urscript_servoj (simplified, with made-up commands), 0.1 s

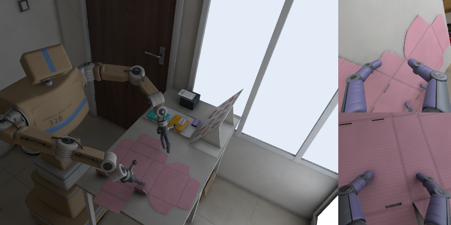R joints 85 -11 -114 17 -43 43 148, 558 6 18, 9 58 -81, 99 -16 0, 89, tips 0 -53 146, 0 53 146. L joints 98 29 -112 64 -44 11 -90, 610 247 58, 41 -29 -87, 64 -58 50, 54, tips 0 36 146, 0 -35 147. Torso joints 419. Base. Camera 1019 -741 1297, -29 69 -66, 88 47 10
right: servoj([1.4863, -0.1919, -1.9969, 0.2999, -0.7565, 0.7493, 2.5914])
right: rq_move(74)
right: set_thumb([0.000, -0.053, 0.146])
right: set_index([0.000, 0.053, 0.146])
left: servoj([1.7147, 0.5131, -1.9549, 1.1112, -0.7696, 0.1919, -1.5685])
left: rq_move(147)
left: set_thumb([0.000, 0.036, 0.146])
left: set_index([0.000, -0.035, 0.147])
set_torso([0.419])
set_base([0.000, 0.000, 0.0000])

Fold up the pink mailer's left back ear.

right: servoj([1.4600, -0.2023, -2.0001, 0.2898, -0.7426, 0.7118, 2.5901])
right: rq_move(105)
right: set_thumb([0.000, -0.048, 0.147])
right: set_index([0.000, 0.051, 0.147])
left: servoj([1.6773, 0.4998, -1.9620, 1.0794, -0.7382, 0.1951, -1.5884])
left: rq_move(146)
left: set_thumb([0.000, 0.035, 0.146])
left: set_index([0.000, -0.035, 0.146])
set_torso([0.418])
